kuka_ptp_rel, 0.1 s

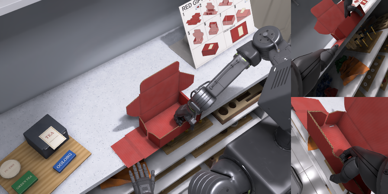R joints 89 26 -121 113 51 -57 85, 419 -40 869, -25 -8 -96, 91 31 -27, 42, tips 13 8 105, 18 61 104, 4 65 103, -11 65 102, -23 67 92. L joints -47 37 4 132 31 -26 -5, 309 237 833, 28 -12 -95, -87 38 -30, 24, tips 47 -87 62, 22 -118 85, 3 -129 86, -15 -122 81, -33 -103 71. Torso joints 770. Base. Camera -92 536 2021, 49 -36 -79, -59 -81 1

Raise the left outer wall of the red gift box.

R: GRIP(49.5)
L: PTP_REL {A1 2.22, A2 -0.48, A3 -1.10, A4 -1.57, A5 -0.22, A6 -0.33, A7 0.02}
L: GRIP(23.6)
